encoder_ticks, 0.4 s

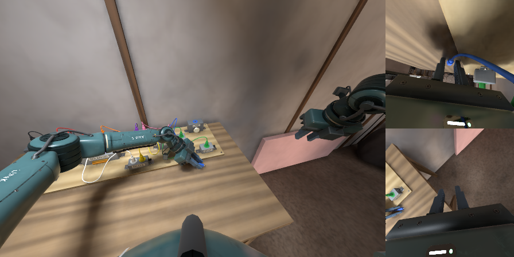R joints 121 81 -111 120 -101 80 -126, 444 -383 214, 42 -10 -90, -26 -97 -1, 26. L joints 75 23 -100 76 -55 47 -71, 480 -32 17, -14 -69 -71, 98 -20 0, 22. Torso joints 386. Base. Head 0 38. Camera 116 0 506, 79 0 -62, 0 -100 0
3423,2969,784,3412,895,2960,618,26,2902,2314,912,2911,1419,2579,1242,22,386,0,0,2048,2047,2481

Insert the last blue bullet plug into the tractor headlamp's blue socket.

3422,2969,784,3412,895,2960,618,26,2902,2313,913,2907,1419,2581,1241,1,386,0,0,2048,2047,2481
